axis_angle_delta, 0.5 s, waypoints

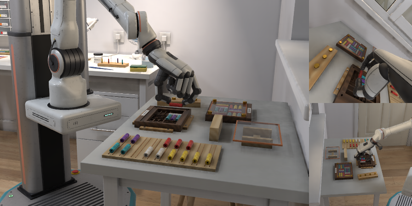R 563 98 43, 1 -1 -100, 89 46 0, 21, tips 24 37 155, 24 95 157, 9 64 90, -14 61 80, -31 59 73. Base. Camera 1339 -787 377, -68 68 -27, 71 71 1

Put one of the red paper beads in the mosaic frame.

position: -0.2 0.4 -1.0; rotation: 0.39 0.25 0.88 2.6; gripper: 0.5; thumb: 0.0 0.4 -0.1; index: 0.0 -0.4 -0.1; middle: 0.0 0.0 -0.1; ring: -0.1 0.0 0.1; little: 0.1 0.0 0.1
base: 0.0 0.0 0.0
